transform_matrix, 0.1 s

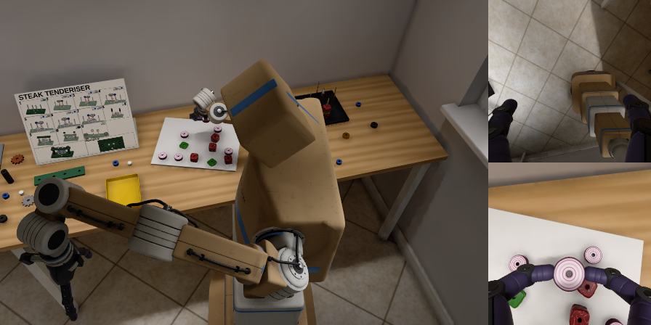R 243 -605 105, 4 -46 -88, -100 -6 -1, 30, tips 0 -24 130, 0 22 130. L 482 256 421, 0 0 -100, 0 -100 0, 126, tips 0 75 146, 0 -74 147. Base. Camera 124 649 1336, -2 -64 -77, -100 2 1
right matrix: 0.049 -0.998 0.039 0.243 -0.883 -0.061 -0.465 -0.605 0.466 -0.012 -0.885 0.105; gripper: 0.030; thumb: 0.000 -0.024 0.130; index: 0.000 0.022 0.130
left matrix: 1.000 -0.001 -0.004 0.482 -0.001 -1.000 0.001 0.256 -0.004 -0.001 -1.000 0.421; gripper: 0.126; thumb: 0.000 0.075 0.146; index: 0.000 -0.074 0.147
base: 0.000 0.000 0.000

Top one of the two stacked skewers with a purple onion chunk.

right matrix: 0.029 -0.999 0.020 0.191 -0.883 -0.035 -0.469 -0.623 0.469 -0.004 -0.883 0.105; gripper: 0.015; thumb: 0.000 -0.018 0.128; index: 0.000 0.014 0.126
left matrix: 1.000 -0.001 -0.004 0.482 -0.001 -1.000 0.002 0.256 -0.004 -0.002 -1.000 0.421
